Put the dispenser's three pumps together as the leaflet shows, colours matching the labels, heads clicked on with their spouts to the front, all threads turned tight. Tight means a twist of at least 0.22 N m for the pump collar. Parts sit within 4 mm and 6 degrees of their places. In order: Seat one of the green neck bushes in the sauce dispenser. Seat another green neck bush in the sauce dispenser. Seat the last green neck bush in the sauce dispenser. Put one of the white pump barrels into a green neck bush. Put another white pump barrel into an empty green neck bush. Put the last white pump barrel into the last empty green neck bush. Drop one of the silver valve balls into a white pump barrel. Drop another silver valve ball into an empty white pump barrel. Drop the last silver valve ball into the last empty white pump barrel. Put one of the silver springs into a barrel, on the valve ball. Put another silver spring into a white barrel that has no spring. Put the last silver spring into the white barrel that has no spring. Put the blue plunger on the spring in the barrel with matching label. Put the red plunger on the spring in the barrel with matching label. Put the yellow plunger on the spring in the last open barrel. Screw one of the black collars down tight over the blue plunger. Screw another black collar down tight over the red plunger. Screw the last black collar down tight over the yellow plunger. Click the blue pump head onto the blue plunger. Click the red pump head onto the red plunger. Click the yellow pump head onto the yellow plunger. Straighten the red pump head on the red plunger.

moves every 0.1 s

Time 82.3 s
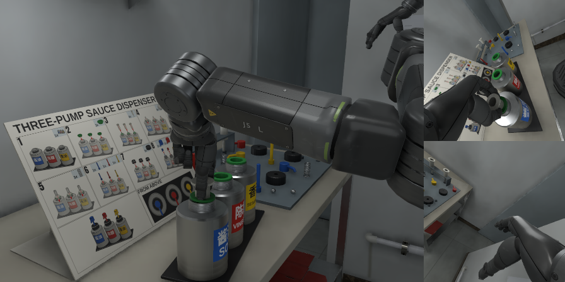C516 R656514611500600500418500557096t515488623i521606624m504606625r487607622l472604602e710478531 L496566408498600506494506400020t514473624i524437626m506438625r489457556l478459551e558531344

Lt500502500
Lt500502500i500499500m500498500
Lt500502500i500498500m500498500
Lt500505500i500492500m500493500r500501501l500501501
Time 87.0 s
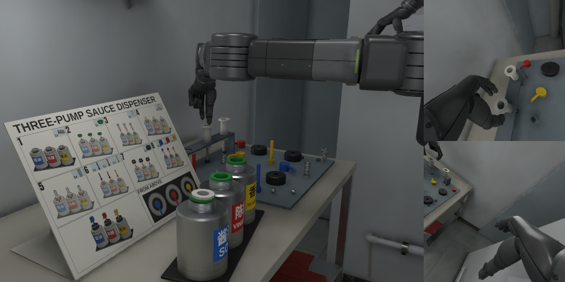C516 R656514612500600500418500557096t515488623i521606624m504606625r487607622l472604602e710478531 L496567552500600500520500402051t515486625i524420626m506420625r490460566l479461559e511514450

hold
hold
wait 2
L501498497
hold
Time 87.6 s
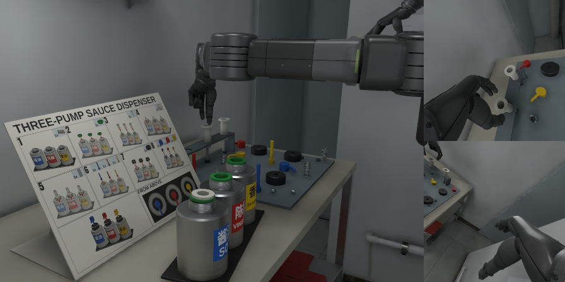C516 R656514612500600500418500557096t515488623i521606624m504606625r487607622l472604602e710478531 L496567551500600500520500402051t515486625i524420626m506420625r490460566l479461559e511514450

hold
hold
L501505498500499500500
L501511497
L501515497
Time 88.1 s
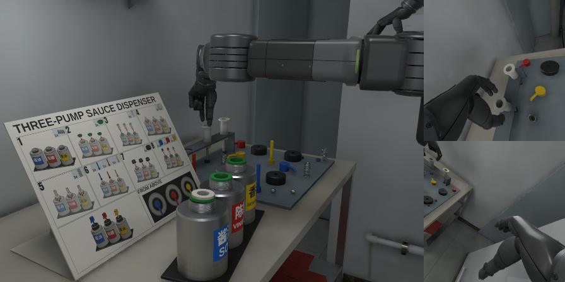C516 R656514612500600500418500557096t515488623i521606624m504606625r487607622l472604602e710478531 L496569551500600500521500402051t515486625i524420626m506420625r490460566l479461559e511515450

L500513498e501502501
L501513499
L501512499
L501508499
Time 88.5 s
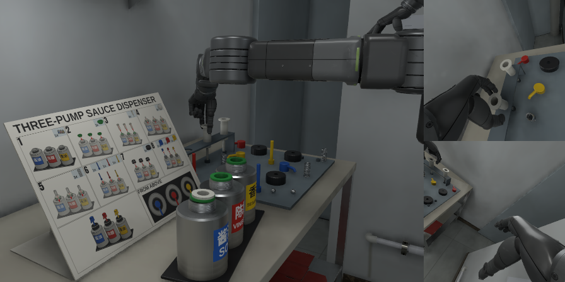C516 R656514612500600500418500557096t515488623i521606624m504606625r487607622l472604602e710477531 L496575551500600500521500402051t515486625i524420626m506420625r490460566l479461559e511516450

hold
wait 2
Lt500495500i500505500m500505500
hold
Lt500495500i500505500m500505500
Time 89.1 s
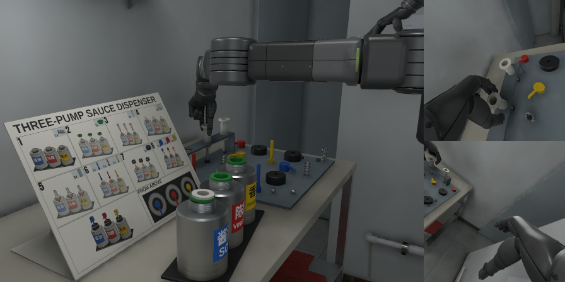C516 R656514612500600500418500557096t515488623i521606624m504606625r487607622l472604602e710477531 L496576551500600500521500402045t515483625i524424626m506423625r490460566l479461559e511516450

Lt500495500i500506500m500505500
Lt500495500i500506500m500505500
Lt500495500i500506500m500505500
Lt500495500i500506500m500505500
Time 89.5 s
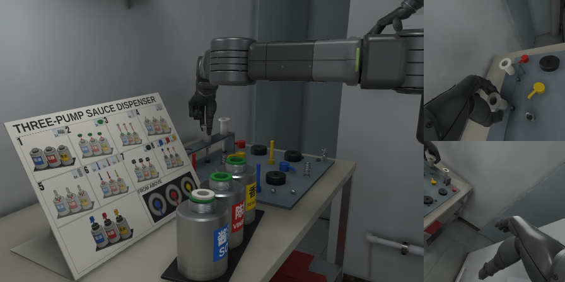C516 R656514612500600500418500557096t515488623i521606624m504606625r487607622l472604602e710477531 L496576551500600500521500402033t515478625i524431626m506429625r490460566l479461559e511516450

Lt500495500i500506500m500505500
L501499499t500495500i500506500m500505500
Lt500494500i500506500m500505500
Lt500499499i499501499m500505500
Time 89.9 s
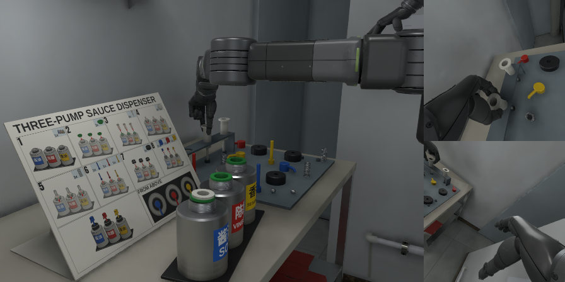C516 R656514612500600500418500557096t515488623i521606624m504606625r487607622l472604602e710477531 L496576551500600500521500402023t515474625i524436626m506435625r490460566l479461559e511516450

Lt500498499i499503499m500501500
Lt501492498i499506498m500502499
Lt501487497i499508498m500504498r500500497l500500498
hold
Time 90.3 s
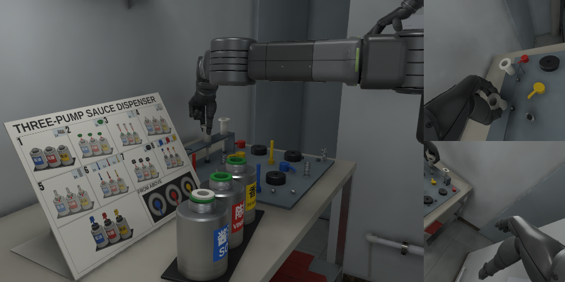C516 R656514612500600500418500557096t515488623i521606624m504606625r487607622l472604602e710477531 L496576551500600500521500402020t515471624i524436626m506436625r490460564l479461558e511516450

Li499508498l501500497
Lt501490498r500500497
Ll501499498
Lm499505498r500500497l500500498
hold
Lr500500497l500500498
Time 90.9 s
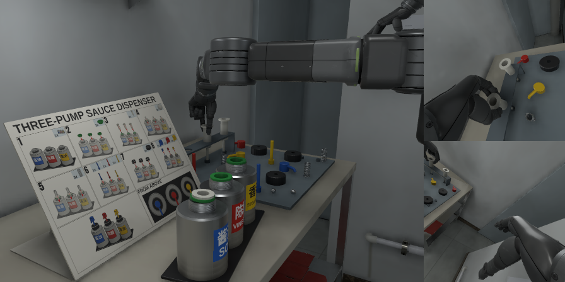C516 R656514612500600500418500557096t515488623i521606624m504606625r487607622l472604602e710477531 L496576551500600500521500402020t515471624i525436626m506436625r491460560l479461555e511516450

L500497499
L500486499i498508498r499499498l500499498
L501474499
L501465498
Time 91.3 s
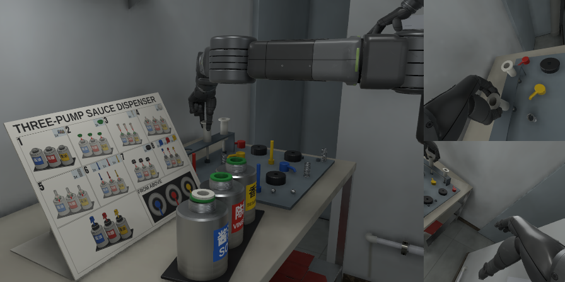C516 R656514612500600500418500557096t515488623i521606624m504606625r487607622l472604602e710477531 L496571551500600500521500402020t515471624i524436626m506436625r490459558l479460552e511515449

L501463498r500499499l500499499
L501461499
L502462499
L502467494t501489497r500499499l500499499
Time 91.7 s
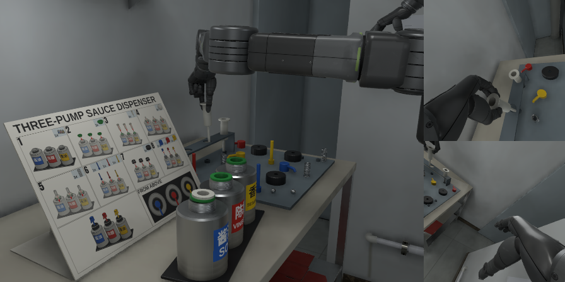C516 R656514612500600500418500557096t515488623i521606624m504606625r487607622l472604602e710477531 L496556550500600500521500402019t515471624i524438626m506437625r490458557l478459552e510510449

Re497501501 L502473485e496487487
L502478467
L503481450
L504484438500500499500t500489497r500499500
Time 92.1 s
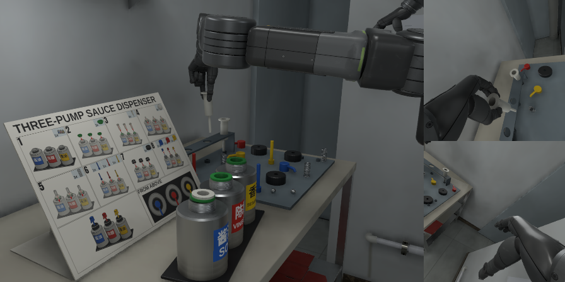C516 R656514612500600500418500557096t515488623i521606624m504606625r487607622l472604602e710478531 L497547539500600500521500402018t515471624i524437626m506437625r490458556l478458551e507506437

L505488433t500488497i499508498m501505498
L505490432499500499500t501486497i499509498
L505490432
L505490433t502486496
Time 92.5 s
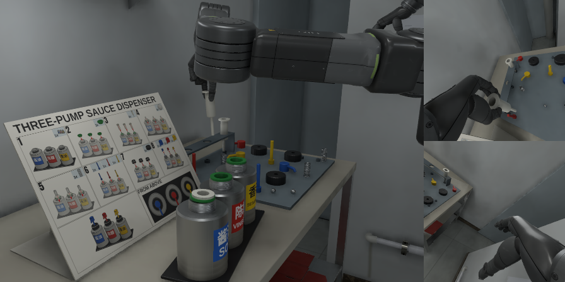C516 R656514611500600500418500557096t515488623i521606624m504606625r487607622l472604602e710478531 L499543512500600500521500402018t514471624i525438626m507437625r490457556l478458551e505509411

L506490432
L506490432
L505489431e519517444
Re500502500 L505489432499500499500e523522448
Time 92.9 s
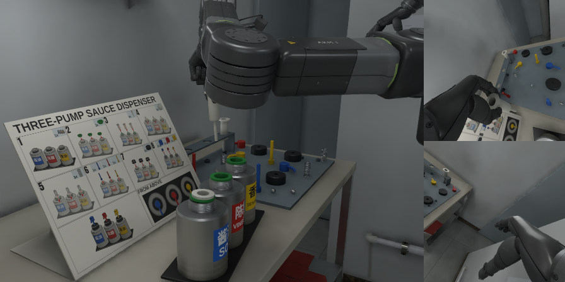C516 R656514612500600500418500557096t515488623i521606624m504606625r487607622l472604602e709478531 L501539485500600500522500402018t514471624i525438626m507437625r490457556l478458551e511514387

L506490432e526524453
L506489432499501499500e529524456
L505490432e531524460
L505491433e533523464
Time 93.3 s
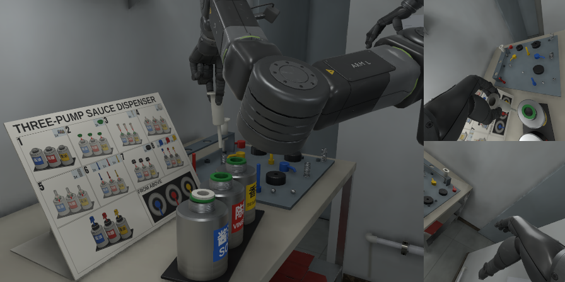C516 R656514611500600500418500557096t515488623i521606624m504606625r487607622l472604602e709478531 L503536458501600500521499402018t514471624i525438626m507437625r490457556l478458551e523525369

L505493435499500499500e533522469
L504498444e532519473
L503505457e527516480
L502510474e520512487
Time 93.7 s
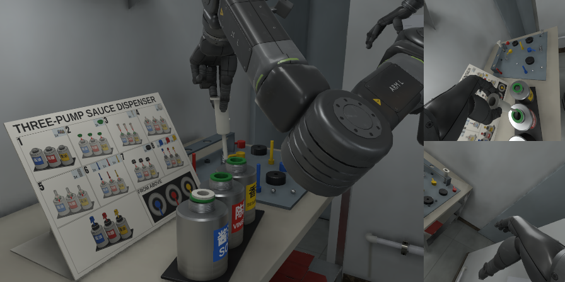C516 R656514611500600500418500557096t515488623i521606624m504606625r487607622l472604602e709478531 L504535437502600500521499402018t514471624i525438626m507437625r490457556l478458551e536533358

L501514488
L501510497
hold
hold
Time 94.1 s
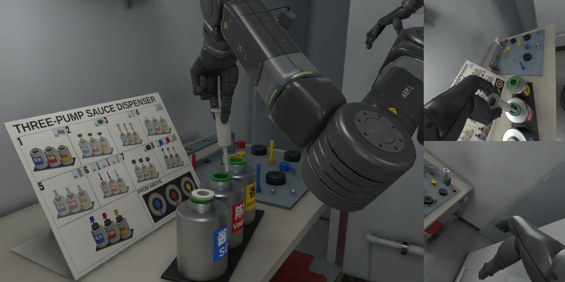C516 R656514611500600500418500557096t515488623i521606624m504606625r487607622l472604602e710478531 L505539432502600499521499402018t514471624i525438626m507437625r490457556l478458551e540535355

L500499501
Lt503487496i497509497m499506498
hold
hold
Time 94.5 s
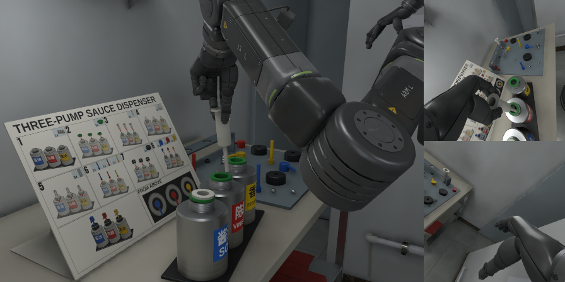C516 R656514611500600500418500557096t515488623i521606624m504606625r487607622l472604602e710478531 L505539432502600499521498402018t515471624i524438626m506438625r490457556l478458551e539535355

hold
hold
L501499502
L501499503
hold
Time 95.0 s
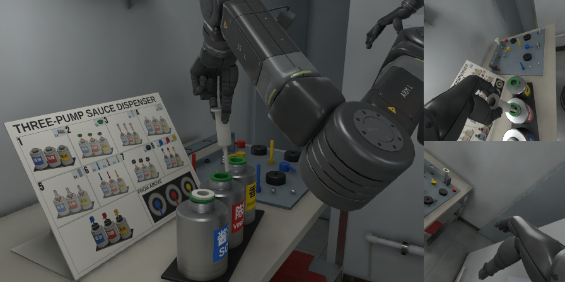C516 R656514611500600500418500557096t515488623i521606624m504606625r487607622l472604602e710478531 L505539432502600499521498402018t516471624i523438626m506438625r490457556l478458551e539535355

hold
hold
Lt501486496i499508497m500504498
hold
hold
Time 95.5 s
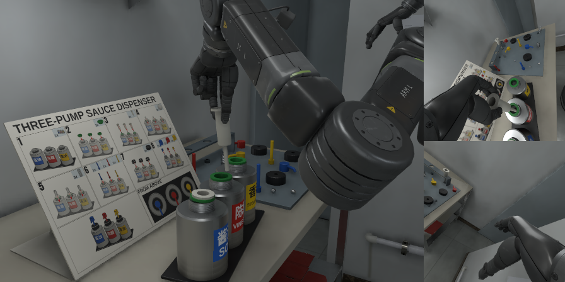C516 R656514611500600500418500557096t515488623i521606624m504606625r487607622l472604602e710478531 L505539432502600499521498402018t515471624i524438625m506437624r490457556l478458551e539535356

L501501500503500504500
L502504500505500508500
L502506500506500508500
L502507501504501506500
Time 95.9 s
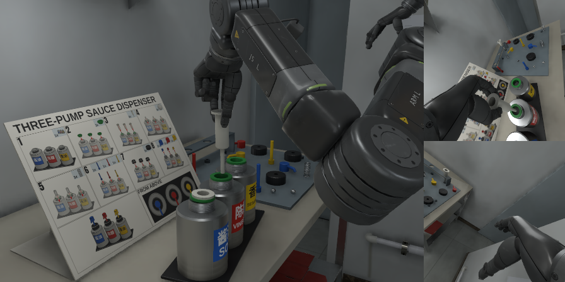C516 R656514611500600500418500557096t515488623i521606624m504606625r487607622l472604602e710478531 L505541432493600505521507402018t515471624i524438625m506437624r490457556l478458551e544539354

L501511500503500503500
L501516499503500502500e515515497
L501521497508500502500e525525497
L502523495512500502500e534533498
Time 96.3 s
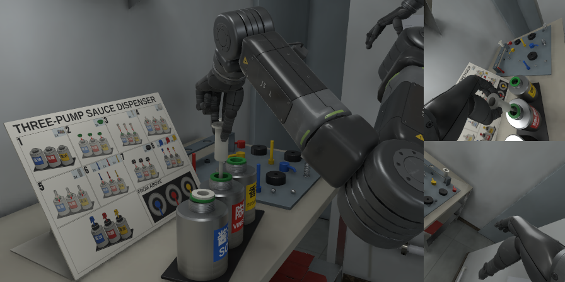C516 R656514611500600500418500557096t515488623i521606624m504606625r487607622l472604602e710478531 L505549432490599513520515403018t515471624i524438625m506437624r490457556l478458551e550545352

L502519495512499502500t500487497
L502512497508500502500e525512495
L501506499504501501500e519472479
L500503500501500500500e515447471
